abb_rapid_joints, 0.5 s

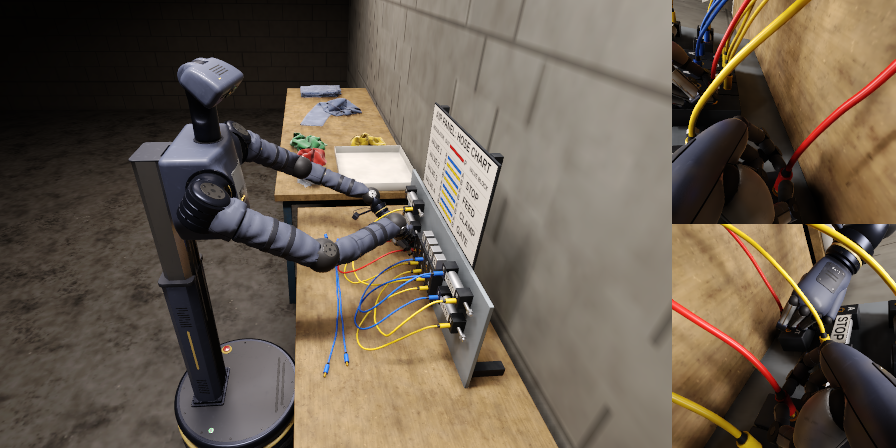R joints 59 2 -62 49 61 -45 -67, 691 60 128, 54 -8 -84, -1 99 -10, 2, tips 18 34 107, 18 58 108, 6 45 62, -10 43 55, -22 42 50. L joints 50 33 -63 53 109 -36 -115, 690 218 59, 62 1 -79, -2 100 0, 2, tips 18 -34 107, 18 -58 108, 7 -45 62, -10 -43 56, -22 -42 51. Torso joints 783. Base. Camera 320 -1067 989, 7 84 -54, 100 -7 1
T_ROB_R: MoveAbsJ [58.5,1.8,-62.5,49.3,60.6,-44.8,-67.3], vmax, fine, tool0;
T_ROB_R: g_MoveTo 2.0;
T_ROB_R: Set_thumb [18.2,34.4,106.6];
T_ROB_R: Set_index [18.3,58.0,107.6];
T_ROB_R: Set_middle [6.4,44.8,62.4];
T_ROB_R: Set_ring [-9.9,43.1,55.2];
T_ROB_R: Set_little [-21.6,42.3,49.9];
T_ROB_L: MoveAbsJ [49.7,32.6,-63.2,52.7,108.5,-35.8,-115.4], vmax, fine, tool0;
T_ROB_L: g_MoveTo 2.5;
T_ROB_L: Set_thumb [17.7,-33.9,106.8];
T_ROB_L: Set_index [18.3,-58.1,108.1];
T_ROB_L: Set_middle [6.6,-44.7,62.5];
T_ROB_L: Set_ring [-9.8,-43.3,55.9];
T_ROB_L: Set_little [-21.7,-41.6,50.9];
Set_torso [783.1];
Set_base [0.0,0.0,0.0];

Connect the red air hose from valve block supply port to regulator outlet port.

T_ROB_R: MoveAbsJ [56.9,2.9,-63.5,50.8,55.2,-37.2,-67.5], vmax, fine, tool0;
T_ROB_R: g_MoveTo 0.5;
T_ROB_R: Set_thumb [21.0,56.4,92.2];
T_ROB_R: Set_index [23.4,37.9,93.5];
T_ROB_R: Set_middle [6.3,44.8,62.5];
T_ROB_R: Set_ring [-10.4,42.7,55.3];
T_ROB_R: Set_little [-21.4,41.7,50.5];
T_ROB_L: MoveAbsJ [48.4,30.6,-59.6,49.4,110.0,-34.0,-123.0], vmax, fine, tool0;
T_ROB_L: g_MoveTo 0.0;
T_ROB_L: Set_thumb [20.7,-57.4,92.3];
T_ROB_L: Set_index [23.4,-36.6,92.5];
T_ROB_L: Set_middle [6.5,-44.7,62.6];
T_ROB_L: Set_ring [-10.1,-43.7,55.2];
T_ROB_L: Set_little [-21.3,-41.6,51.0];
Set_base [0.1,0.0,0.0];
